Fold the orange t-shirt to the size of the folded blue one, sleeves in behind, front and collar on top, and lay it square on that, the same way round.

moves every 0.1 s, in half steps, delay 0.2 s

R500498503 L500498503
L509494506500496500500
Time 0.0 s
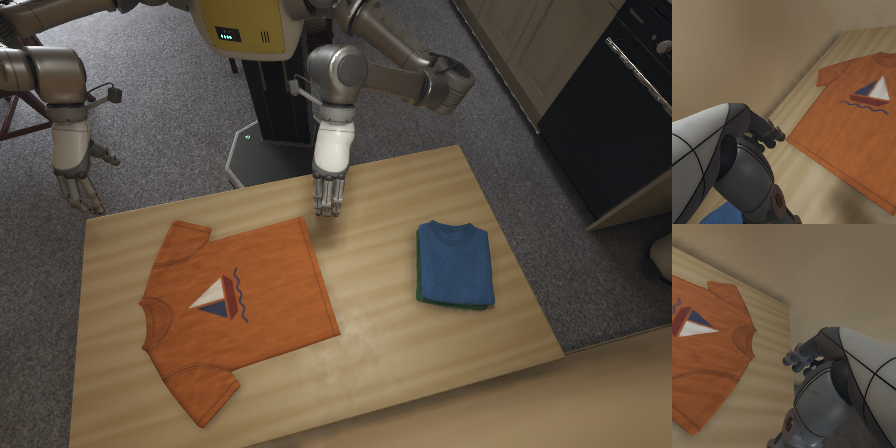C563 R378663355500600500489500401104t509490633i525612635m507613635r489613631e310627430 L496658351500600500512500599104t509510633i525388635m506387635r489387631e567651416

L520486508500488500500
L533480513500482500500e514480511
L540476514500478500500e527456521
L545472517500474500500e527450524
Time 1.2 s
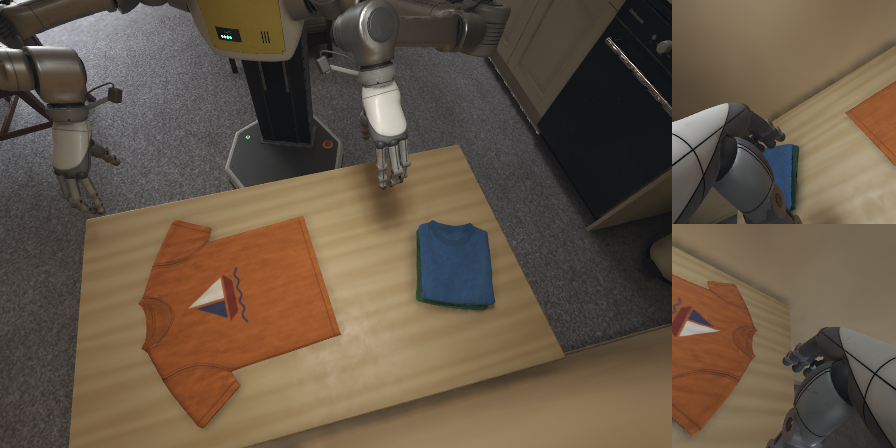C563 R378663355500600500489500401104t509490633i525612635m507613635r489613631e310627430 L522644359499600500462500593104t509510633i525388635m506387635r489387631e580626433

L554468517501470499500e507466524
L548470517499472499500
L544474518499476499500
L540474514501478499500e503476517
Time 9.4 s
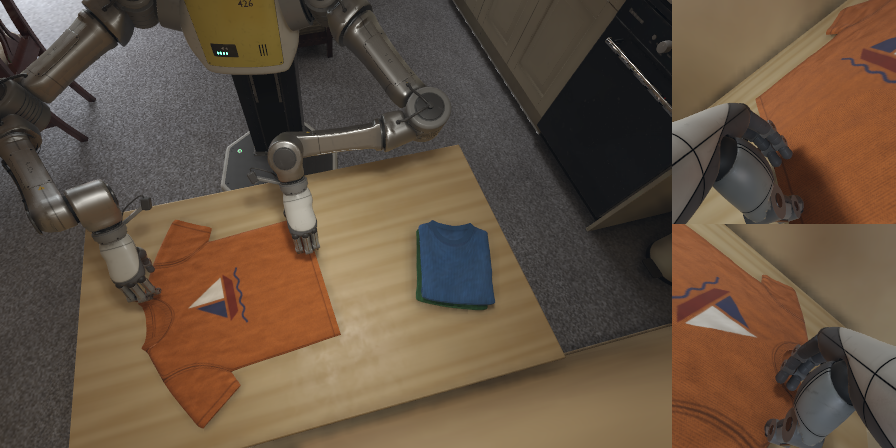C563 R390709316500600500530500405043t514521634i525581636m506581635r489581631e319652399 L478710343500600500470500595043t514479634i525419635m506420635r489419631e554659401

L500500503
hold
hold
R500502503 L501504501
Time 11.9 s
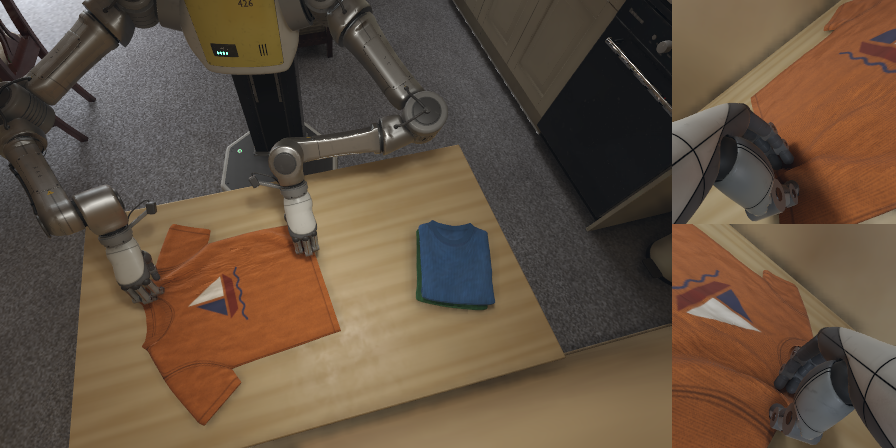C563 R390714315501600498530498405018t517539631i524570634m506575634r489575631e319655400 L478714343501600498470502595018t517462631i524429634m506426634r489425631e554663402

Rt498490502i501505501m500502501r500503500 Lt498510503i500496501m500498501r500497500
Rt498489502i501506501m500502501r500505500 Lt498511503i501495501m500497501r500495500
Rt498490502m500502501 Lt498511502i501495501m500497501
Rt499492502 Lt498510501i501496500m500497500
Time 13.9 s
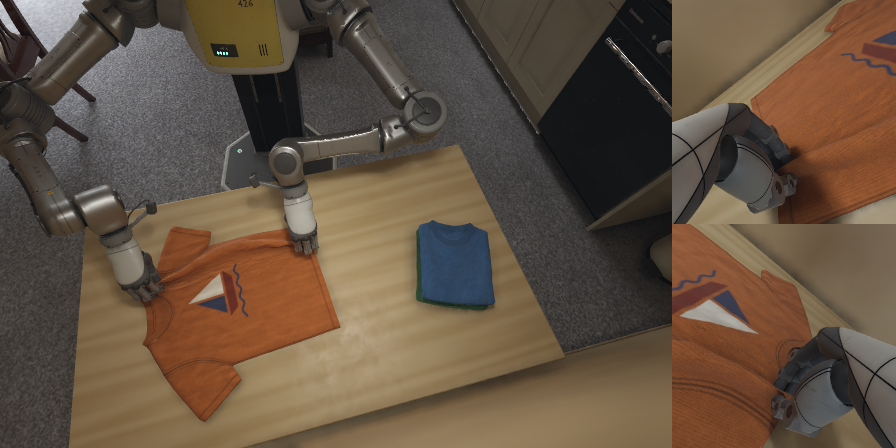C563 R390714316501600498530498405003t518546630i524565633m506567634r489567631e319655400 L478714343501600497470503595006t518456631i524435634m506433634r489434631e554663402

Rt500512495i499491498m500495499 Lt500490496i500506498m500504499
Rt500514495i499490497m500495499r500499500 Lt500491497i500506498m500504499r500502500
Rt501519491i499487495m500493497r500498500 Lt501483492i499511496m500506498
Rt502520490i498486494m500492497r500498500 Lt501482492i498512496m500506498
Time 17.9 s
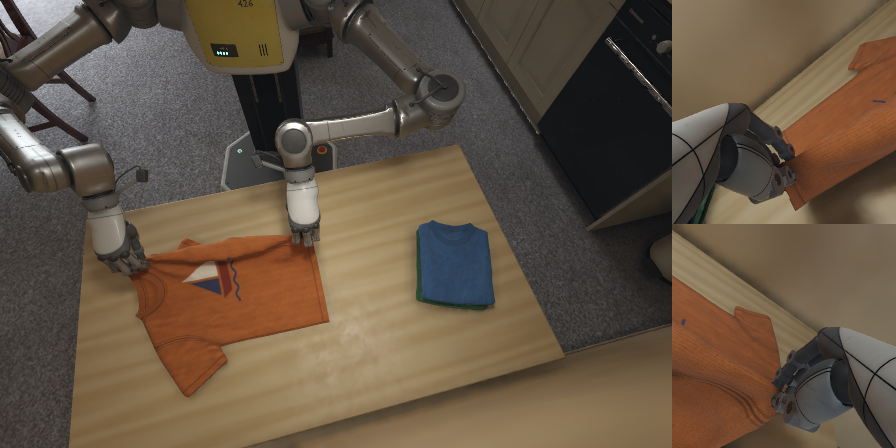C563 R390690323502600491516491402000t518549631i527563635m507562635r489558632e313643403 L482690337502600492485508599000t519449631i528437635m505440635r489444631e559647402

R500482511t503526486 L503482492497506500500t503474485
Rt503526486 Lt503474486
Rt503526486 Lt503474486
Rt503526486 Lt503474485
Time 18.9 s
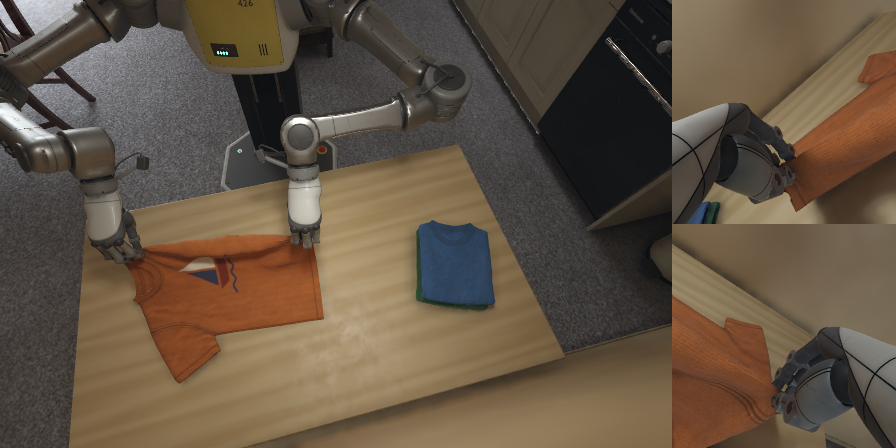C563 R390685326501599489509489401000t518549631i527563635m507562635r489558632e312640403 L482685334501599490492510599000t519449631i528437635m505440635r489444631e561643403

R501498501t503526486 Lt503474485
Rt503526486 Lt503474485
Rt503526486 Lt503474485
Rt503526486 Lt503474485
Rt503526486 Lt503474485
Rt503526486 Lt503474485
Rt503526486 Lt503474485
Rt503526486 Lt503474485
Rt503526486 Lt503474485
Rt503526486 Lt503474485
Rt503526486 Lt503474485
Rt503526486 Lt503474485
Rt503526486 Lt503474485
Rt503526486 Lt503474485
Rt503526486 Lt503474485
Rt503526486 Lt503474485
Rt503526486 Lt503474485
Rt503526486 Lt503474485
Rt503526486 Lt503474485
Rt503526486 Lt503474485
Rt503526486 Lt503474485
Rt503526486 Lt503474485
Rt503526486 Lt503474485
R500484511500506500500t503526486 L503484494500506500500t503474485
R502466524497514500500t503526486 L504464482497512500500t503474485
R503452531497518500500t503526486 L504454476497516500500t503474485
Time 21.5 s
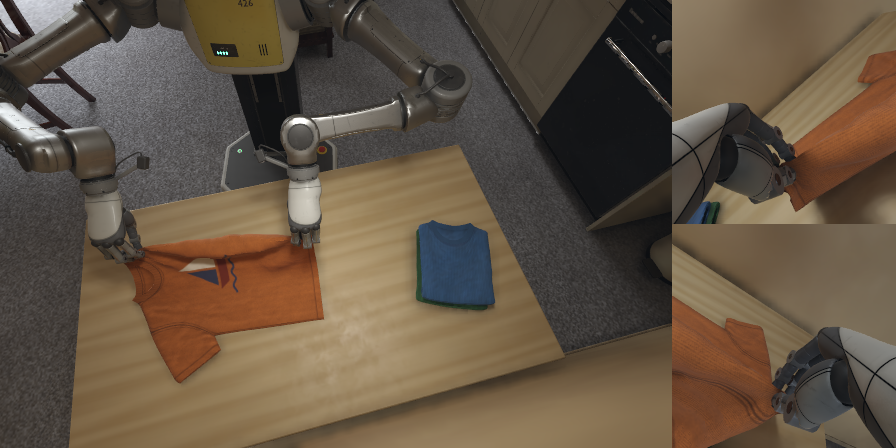C563 R390685326501599489509489401000t518549631i527563635m507562635r489558632e312640403 L482685334501599490492510599000t519449631i528437635m505440635r489444631e561643403

R504450533497518500500t503526486 L504454476497518500500t503474485
R504452533497518500500t503526486 L504452473496520501500t503474485
R506454534496518501500t503526486 L503452472496520501500t503474485
R509454534497518503500t503526486 L500452472496518501500t503474485
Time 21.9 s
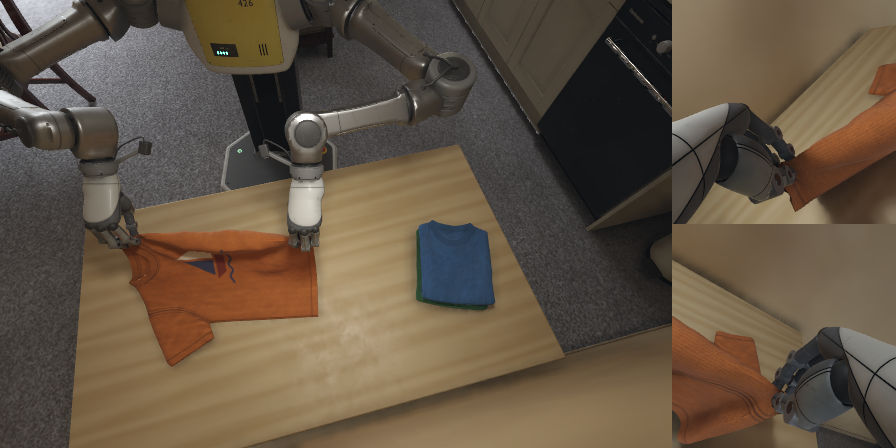C563 R390676332501599487497487401000t519549631i527563635m507562635r489558632e312636403 L483676329500599488503512599000t519449631i528437635m505440635r489444631e562638404

R509454534499520501500t503526486 L498452473496518501500t503474485
R510452532499520501500t503526486 L498454476496520501500t503474485
R510452532499518501500t503526486 L497452475496518501500t503474485e497472497
R513454532499518501500t503526486 L497452475496518501500t503474485
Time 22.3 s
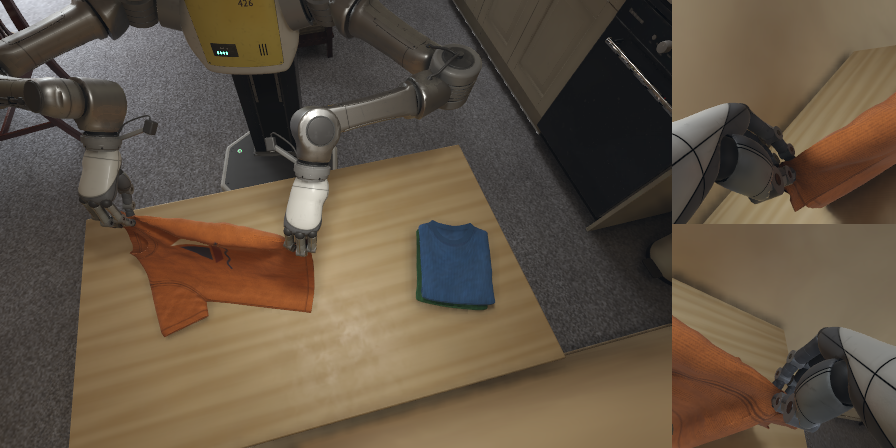C563 R392666338498599485483484403000t519549631i527563635m507562635r489558632e315630401 L483666322498599486517514597000t519449631i528437635m505440635r489444631e563633404

R513454530496518501500t503526486e528452483 L496452476496518501500t503475485
R514452528497516503500t503526486e527436487 L496452476496516501500t503475485
R514452528499516501500t503526486e528440489 L496452479496516501500t503475486
R514454528499516501500t503526486e528440491 L494452480496516501500t503474486
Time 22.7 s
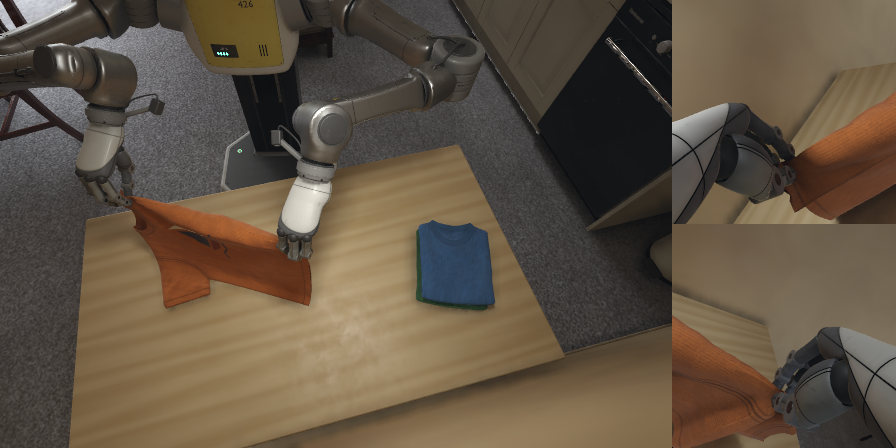C563 R394656345495598482469482407000t519549631i527563635m507562635r489558632e320622397 L482656316495599484531517594000t519449631i529438635m505440635r489444631e562627403

R514454525497514503500t503526486e531438494 L493454482496514501500t503474486
R514452523497514503500t503526486e531438497 L494452483496514501500t503474486
R513452521499514501500t503526486e528442500 L494452486496512501500t503474486
R511452520499512501500t503526486e528446503 L494452489496510501500t503474485
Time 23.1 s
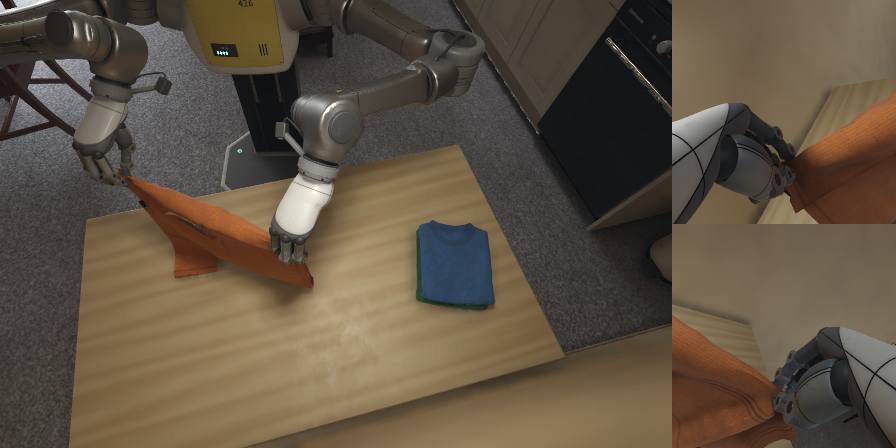C563 R397646350492598481459479411000t519549631i527563635m507562635r489558632e326608396 L481646311492598482542520589000t519449631i529438635m505440635r489444631e559623401

R509454517497510503500t503526486e524446507 L496454490496510501500t503474485i493521491
R509454514497508503500t503526486e520446511 L497452492496508501500t503474485
R510452513499506501500t503526486e518446515 L497454494497506503500t503474485
R507452510497504500500t503526486e517450520 L497454497497504503500t503474486
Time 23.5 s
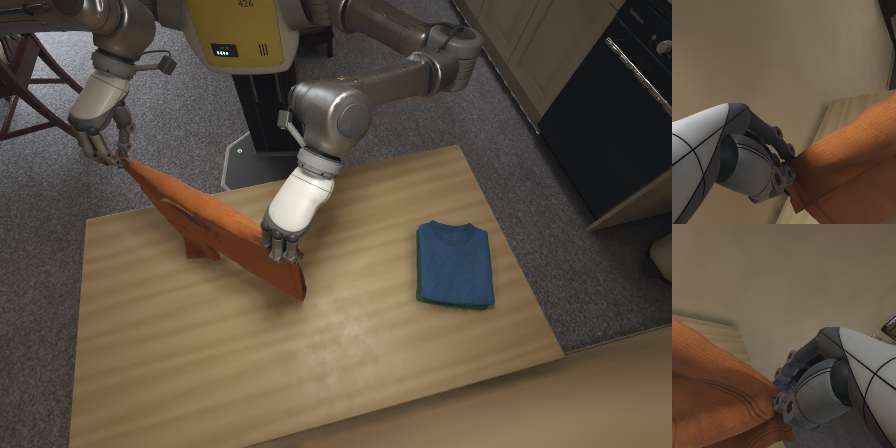C563 R399636354489597480451477416000t519549631i527563635m507562635r489558632e332595397 L480636307489597480549522584000t519448631i528438635m505440635r489444631e557618400

R504454507496502501500t503526486e513452521 L500454500496504501500t503474486
R503468506t503526486e510468516 L501466501t503474486
R501486504t503526486 L501484501499500501500t503474485
Rt503526486 Lt503474485r500501500
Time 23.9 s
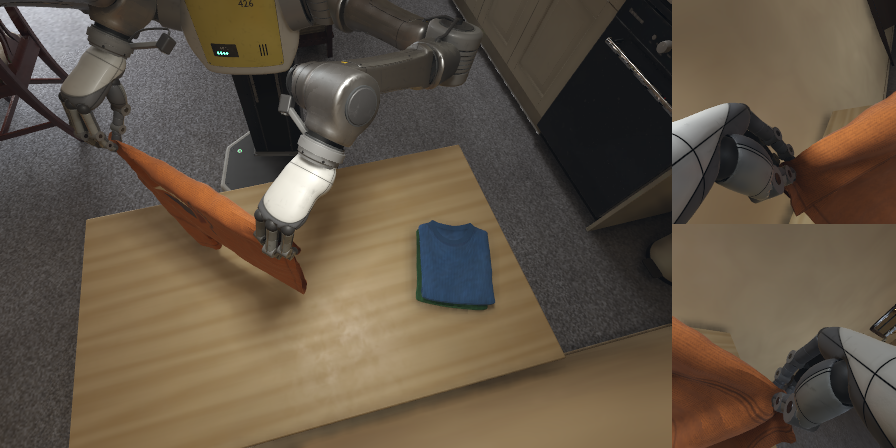C563 R401626356487597478449474418000t519549631i527563635m507562635r489558632e335583401 L480627306487597479552525582000t519448631i527437636m505440635r489444631e555614399

Rt503526486 Lt503474485
R499498501t503526486 Lt503474485
Rt503526486 L499496504t503474485
Rt503526486 L499496504t503474485
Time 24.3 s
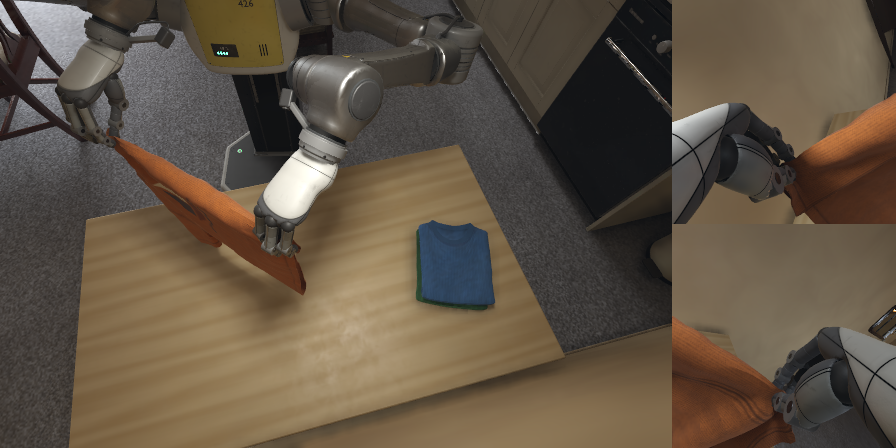C563 R401625356487597478449474418000t519549631i527563635m507562635r489558632e336581402 L480625305486597478552526582000t519448632i527437636m505440635r489445631e555614399

R497498503t503526486i495480492 L499496504t503474485
Rt503526486 Lt503474485
Rt503526486r500499500 Lt503474485
Rt503526486 Lt503474485
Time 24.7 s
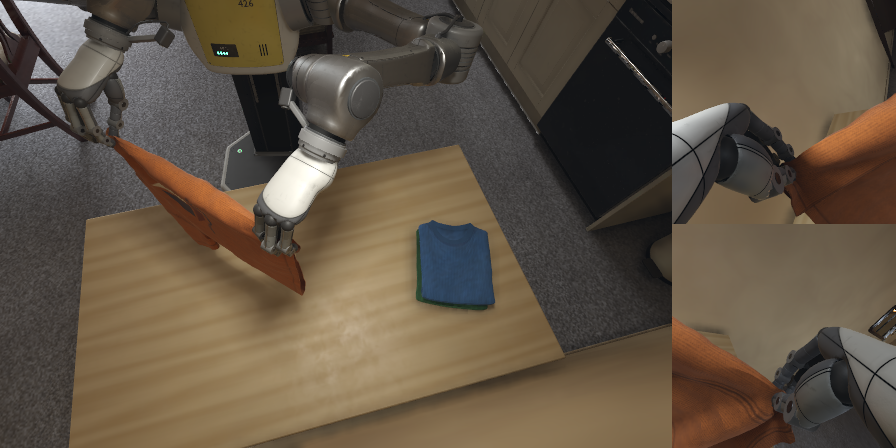C563 R401624356487597478449474418000t519549631i526563635m507562635r489558632e336581402 L480625306486597478552526582000t519448632i527437636m505440635r489445631e555614399

Rt503527486 Lt503474485
Rt503527486 Lt503474485
Rt503527486 Lt503474485
Rt503527486i496479491m499489495 Lt503474485
Rt503527485r500499500 Lt503474485
Rt503527485 Lt503474485
Rt503527485 Lt503474485
Rt503527485 Lt503474485
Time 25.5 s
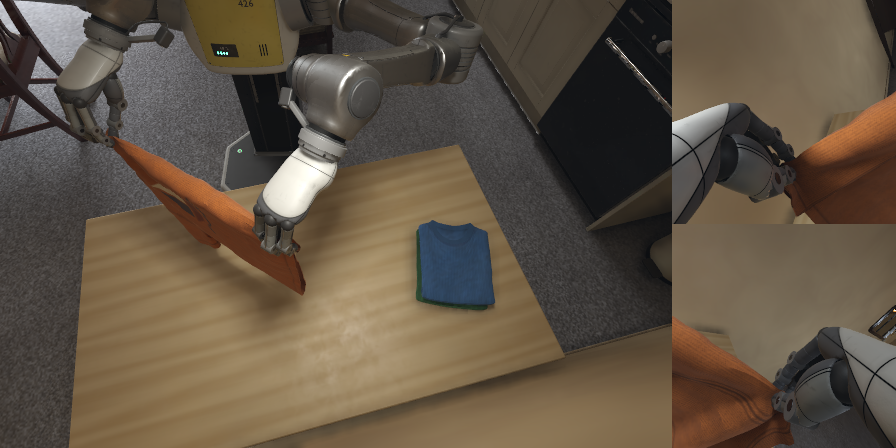C563 R401624356487597478449474418000t519549632i526563636m507561635r489556631e336581402 L480625306486597478552526582000t519448632i527437636m505440635r489445631e555614399

Rt503527485 Lt503474485
R496504499t503527485 L496502499t503474485
R493510493t503527485e499498501 L493508493t503474485
R490514490499502501500t503527485e499494504 L490514490t503474485
R490512490t503527485e499496504 L489514489499500501500t503474485
R491514489t503527485e497498503 L490514487t503474485
R490514487t503527485e497498503 L491514489497500500500t503474485
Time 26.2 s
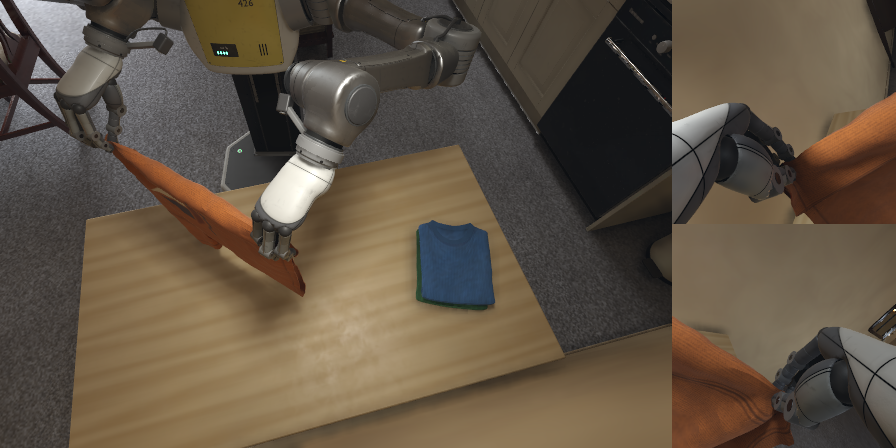C563 R400627354486596478448474419000t519549632i526563636m507561635r489556631e335580403 L479627304486597478552526582000t519448632i527437636m505440635r489445631e554615398

R490516487497500500500t503527485e496500501 L489516489t503474485
R487516487t503527485e496500501 L487516487t503474485
R487516485t503527485e494504500 L487516485499500501500t503474485
R487516485499500501500t503527485 L489516483t503474485
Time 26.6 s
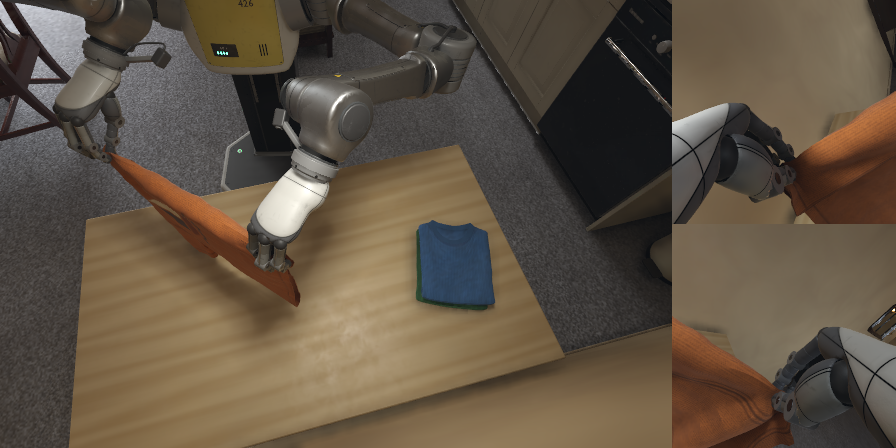C563 R398630351486596477448473419000t519549632i526563636m507561635r489556631e335579404 L476630301486596477552527581000t519448632i527437636m505440635r489445631e552617396

R487516485t503527485 L489518483t503474485
R486516483t503527485 L487516482497500500500t503474485
R486516480t503527485 L486516483t503474485
R487516482497500500500t503527485 L486516483t503474485
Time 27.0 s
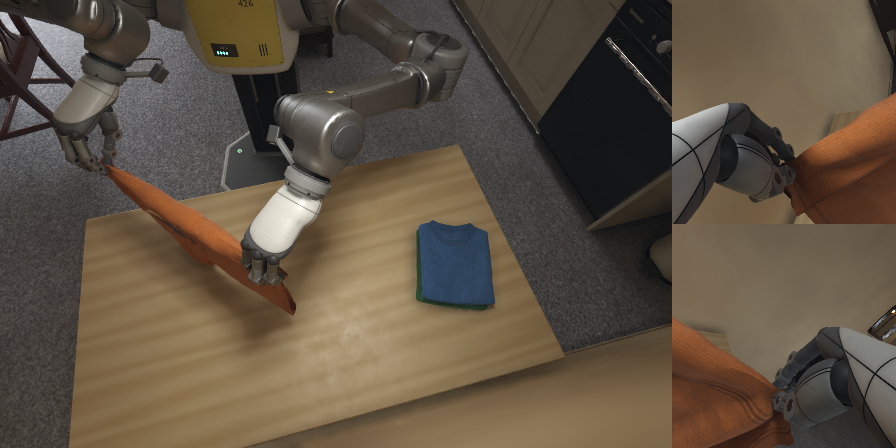C563 R395634347485596476449472419000t519549632i526563636m507561635r489556631e333581404 L474634297485596477552527581000t519448632i527437636m505440635r489445631e549619394

R486518483t503527485 L487516482499500501500t503474485
R486518483t503527485 L486518483t503474485
R486518480t503527485 L486518483t503474485
R486518480499500501500t503527485 L486518480497500500500t503474485
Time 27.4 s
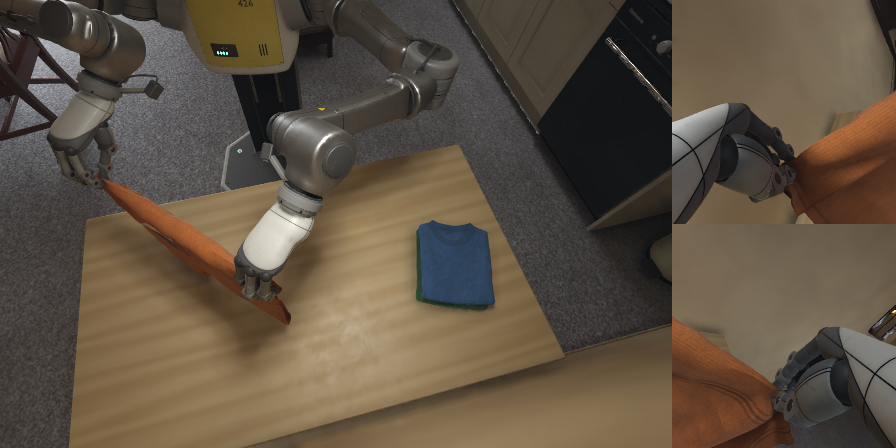C563 R392639342485596475448471419000t519549632i526563636m507561635r489556631e332584403 L471639292485596476552528581000t519448632i527437636m505440635r489445631e545622391

R486520480t503527485 L486520480t503474485
R486520480t503527485 L486520480t503474485
R486518480497500500500t503527485 L486518480499500501500t503474485
R486518480t503527485 L486518480t503474485
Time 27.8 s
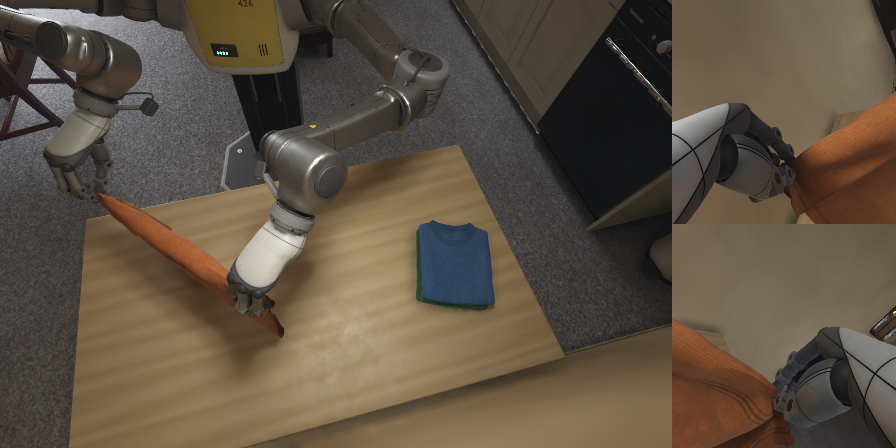C563 R389643337484596475449471419000t519549632i526563636m507561635r489556631e330586402 L468643287485596475552529580000t519448632i527437636m505440635r489445631e541625388

R486518480t503527485 L486518480t503474485
R486520480499500501500t503527485 L487518482t503474485
R486520480t503527485 L486520483497498500500t503474485
R487518482t503527485 L486520480t503474485
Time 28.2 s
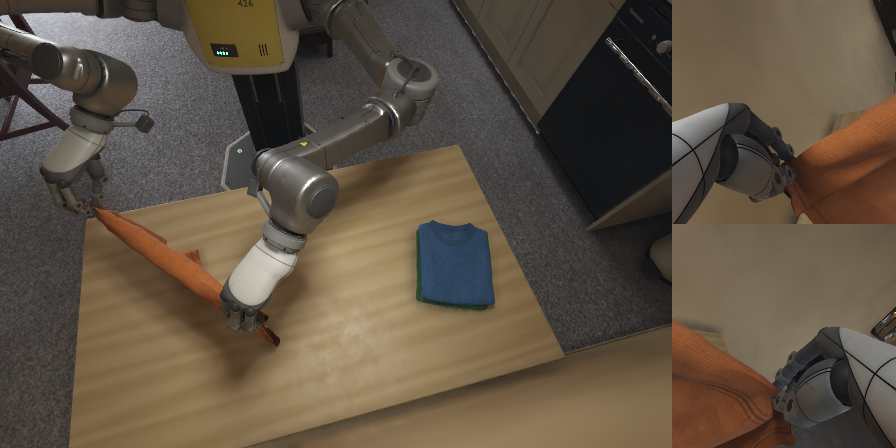C563 R386648332484595474449470420000t519549632i526563636m507561635r489556631e329589401 L465648282484595475552530580000t519448632i527437636m505440635r489445631e535627386

R487516482t503527485 L486518480499500501500t503474485
R484518482497500500500t503527485 L487518482t503474485
R484518482t503527485 L487518482497500500500t503474485
R487518482t503527485 L487518482t503474485
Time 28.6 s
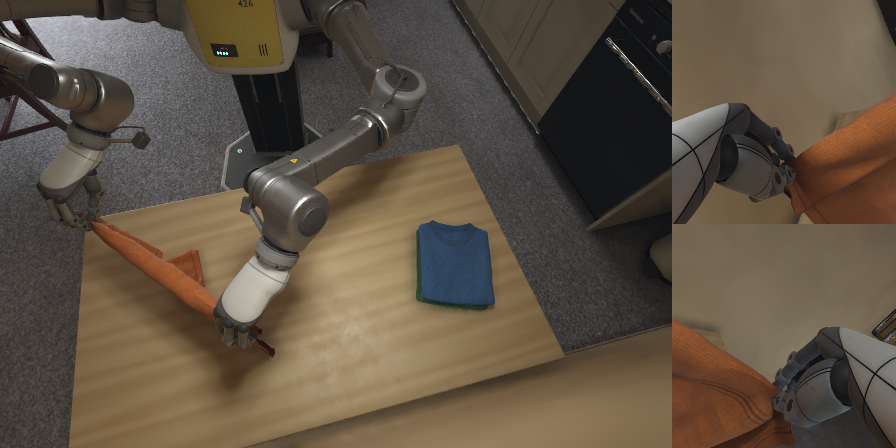C563 R383652327484595474449469420000t519549632i526563636m507561635r489556631e328592400 L461652277484595474551531580000t519448632i527437636m505440635r489445631e530630383

R487518482499500501500t503527485 L487518482499500501500t503474485
R487518482t503527485 L486516483499500501500t503474485
R487516482t503527485 L489516483t503474485
R489516483497500500500t503527485 L487516485497500500500t503474485
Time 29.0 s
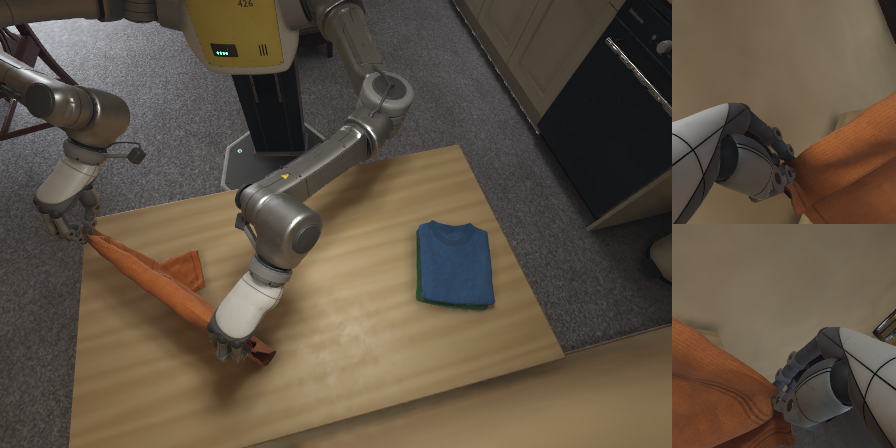C563 R380657322483595473449468420000t519549632i526563636m507561635r489556631e328595399 L458657272483595473551531580000t519448632i527437636m505440635r489445631e524632381

R489516483t503527485 L489516483t503474485
R489516483t503527485 L489516486t503474485
R490514484499498501500t503527485 L489514486499500501500t503474485
R490514484t503527485 L490514484t503474485
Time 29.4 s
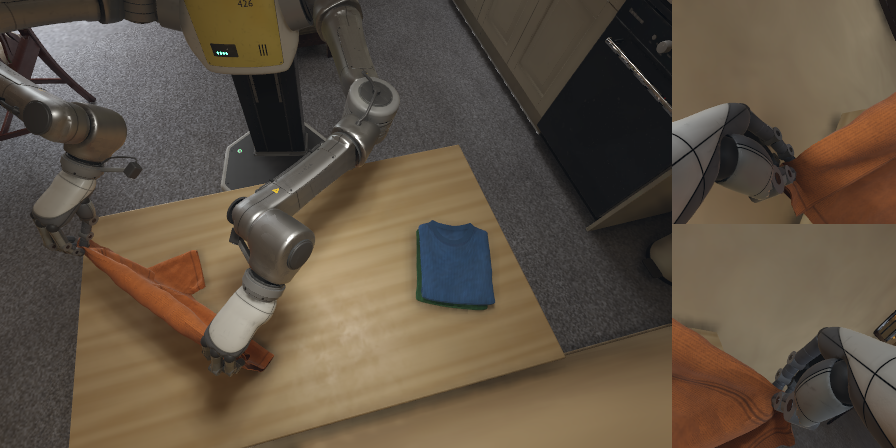C563 R377661318483595472449468420000t519549632i526563636m507561635r489556631e327598398 L455661268483595472551532580000t519448632i527437636m505440635r489445631e517634380

R489514486t503527485 L490514487t503474485
R490514487t503527485 L491512489t503474485
R491512486t503527485 L491512489t503474485
R493510487499502501500t503527485 L490510490497500500500t503474485
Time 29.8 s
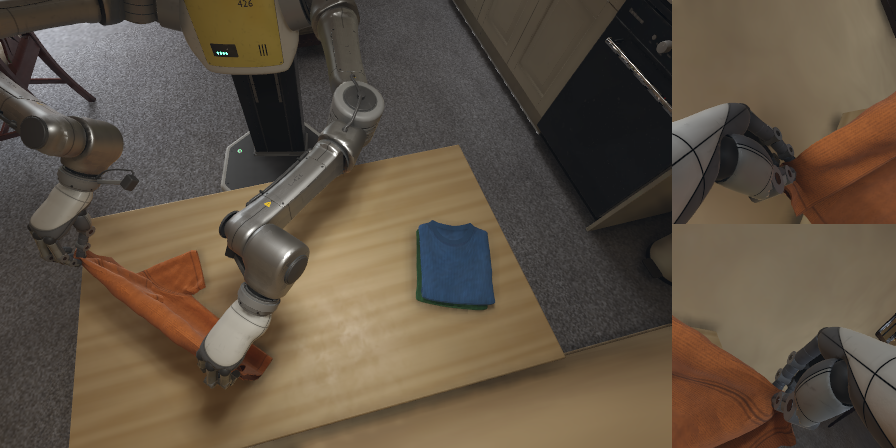C563 R374665314483594472450467420000t519549632i526563636m507561635r489556631e327601398 L453665264482594472551533579000t519448632i527437636m505440635r489445631e510635378

R491510489t503527485 L493510490t503474485
R493510490497500500500t503527485 L494510492t503474485
R496504493t503527485 L496506499t503474485
Rt503527485 Lt503474485
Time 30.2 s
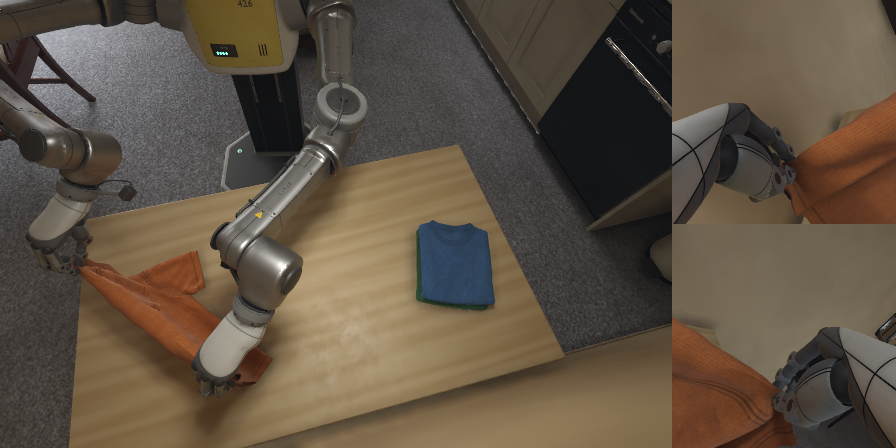C563 R372668310482594472449466420000t519549632i526563636m507561635r489556631e327603396 L451668260482594471551534579000t519448632i527437636m505440635r489445631e502635377

R503496503t503527485 Lt503474485
Rt503527485 Lt503474485
Rt503527485 Lt503474485
Rt503527485 Lt503474485
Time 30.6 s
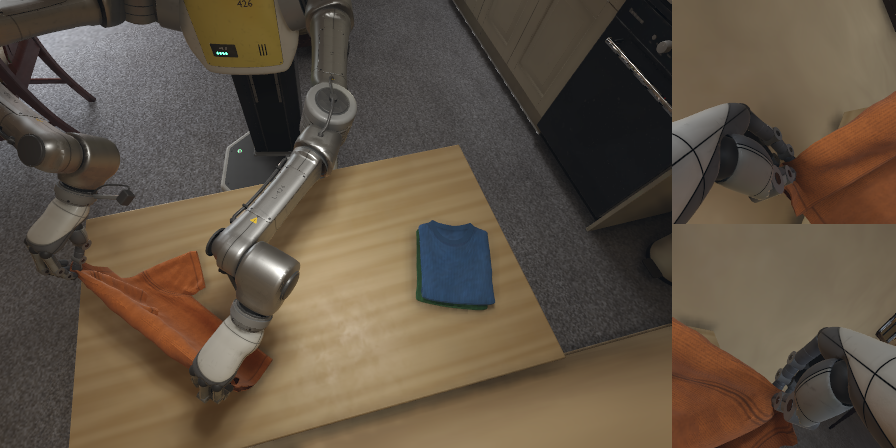C563 R371669309482594471450466421000t519549632i526563636m507561635r489556631e327603396 L450669259482594471551534579000t519448632i527437636m505440635r489445631e498635377

Rt503527485 L503498508t503474485
R503498503t503527485 L504498513t503474485
Rt503527485 Lt503474485
Rt503527485 Lt503474485
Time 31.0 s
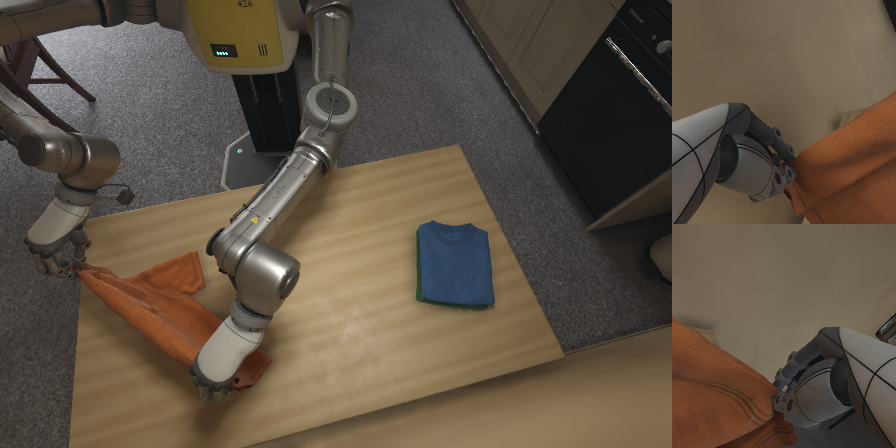C563 R371669309482594471450466421000t519549632i526563636m507561635r489556631e327603396 L450669259482594471551534579000t519448632i527437636m505440635r489445631e498635377

Rt503527485 Lt503474485
Rt503527485 Lt503474485
Rt503527485 Lt503474485
Rt503527485 Lt503474485
Rt503527485 Lt503474485
Rt503527485 Lt503474485
Rt503527485 Lt503474485
Rt503527485 Lt503474485
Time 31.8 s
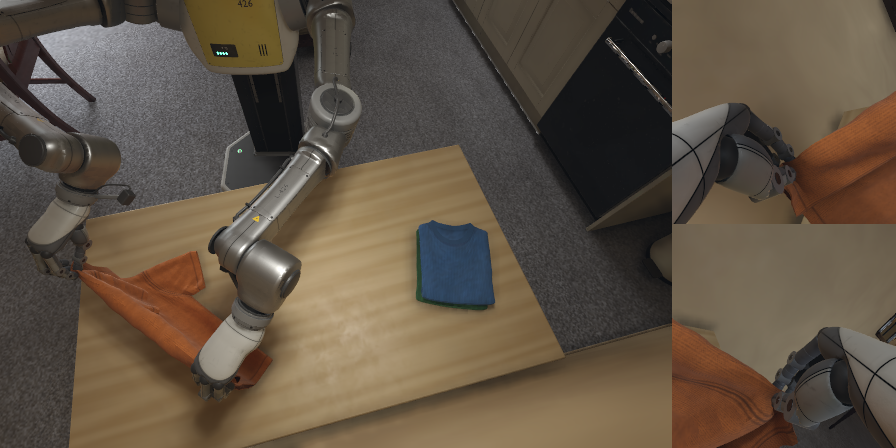C563 R371669309482594471450466421000t519549632i526563636m507561635r489556631e327603396 L450669259482594471551534579000t519448632i527437636m505440635r489445631e500635377

R503498503t503527485 Lt503474485
R504504504499500501500t503527485 L504504507499500501500t503474485
R506510508497500503500t503527485 L506510511497500503500t503474485
R507514510494500503500t503527485 L507516513496498504500t503474485
R509516511493500504500t503527485 L509516514493500504500t503474485e533522504
R507518513494500506500t503527485 L507518516493500504500t503474485e531524506
